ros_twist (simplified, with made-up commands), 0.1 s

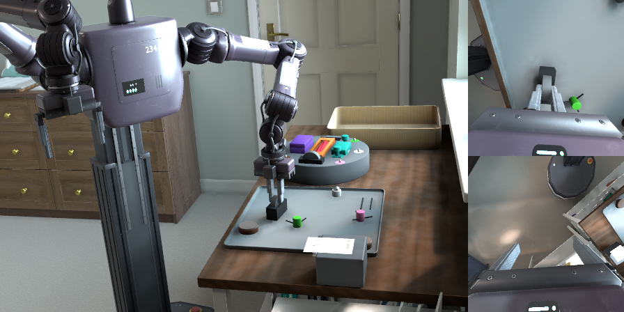R 399 -315 399, 0 0 -100, 0 100 0, 110. L 333 280 61, 0 0 -100, 88 47 0, 17. Base. Camera 1628 -737 778, -78 53 -33, 58 81 -9

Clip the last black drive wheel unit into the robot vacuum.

right_twist: {linear: {x: 0.000, y: 0.000, z: 0.000}, angular: {x: 0.00, y: 0.00, z: 0.00}}
right_gripper: {position: 0.110}
left_twist: {linear: {x: 0.000, y: -0.002, z: 0.105}, angular: {x: 0.00, y: 0.00, z: 0.00}}
left_gripper: {position: 0.000}
cmd_vel: {linear: {x: 0.000, y: 0.000}, angular: {z: 0.00}}
